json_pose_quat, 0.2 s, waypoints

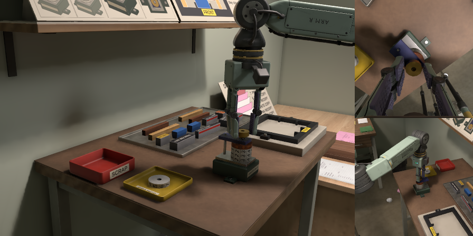R 619 -150 116, 0 0 -100, -63 -78 0, 35. Camera 260 530 348, 60 -75 -27, -78 -63 1
{"arm": {"position": [0.619, -0.150, 0.116], "rotation": [0.001, 0.942, -0.335, 0.000], "gripper": 0.035}}

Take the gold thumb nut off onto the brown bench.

{"arm": {"rotation": [0.001, 0.843, -0.539, 0.000]}}
